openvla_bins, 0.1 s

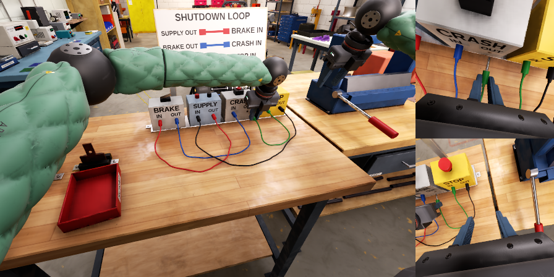R 406 -189 654, -7 56 82, 97 -14 18, 49. L 184 -87 768, -8 56 82, 98 -13 18, 13. Camera 441, 0 -81 -59

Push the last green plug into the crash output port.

128 128 128 128 128 128 114 127 127 129 128 128 128 0
